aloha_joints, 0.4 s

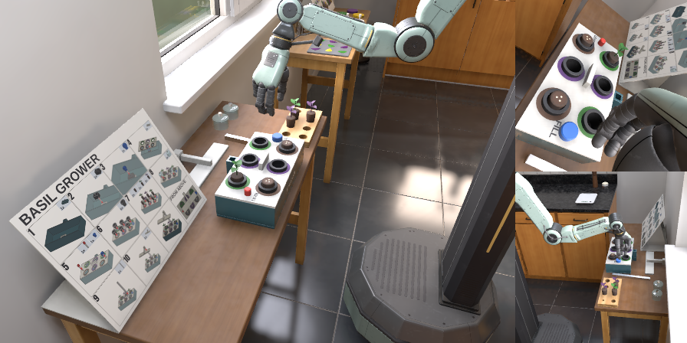R joints -9 19 88 20 -92 -66, 596 139 173, 4 -25 -97, 24 94 -23, 49, tips 20 22 149, 31 90 150, 9 91 150, -13 49 79. Torso joints 822. Base. Camera 281 1179 730, 27 -75 -60, -94 -33 -1
[-0.153, 0.323, 1.539, 0.343, -1.614, -1.154, 0.43, 0.020, 0.022, 0.149, 0.031, 0.090, 0.150, 0.009, 0.091, 0.150, -0.013, 0.049, 0.079, 0.822, 0.000, 0.000, 0.000]

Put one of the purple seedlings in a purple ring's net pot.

[-0.115, 0.233, 1.651, 0.263, -1.523, -0.933, 0.43, 0.020, 0.022, 0.149, 0.031, 0.091, 0.150, 0.009, 0.091, 0.150, -0.013, 0.049, 0.079, 0.822, 0.000, 0.000, 0.000]
